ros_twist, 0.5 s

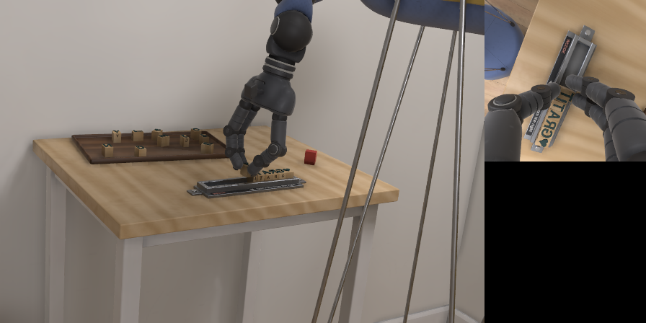R 497 -240 855, 14 20 -97, 99 -12 12, 11, tips 0 -19 176, 15 10 176, -15 20 178. Base. Camera -189 944 1273, 49 -82 -29, -84 -53 9

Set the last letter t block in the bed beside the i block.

twist: {linear: {x: -0.002, y: -0.006, z: -0.027}, angular: {x: -0.01, y: -0.01, z: 0.00}}
gripper: {position: 0.000}
thumb: {thumb_x: 0.000, thumb_y: 0.000, thumb_z: 0.000}
index: {index_x: 0.000, index_y: 0.000, index_z: 0.000}
middle: {middle_x: 0.000, middle_y: -0.002, middle_z: 0.000}
cmd_vel: {linear: {x: 0.000, y: 0.000}, angular: {z: 0.000}}
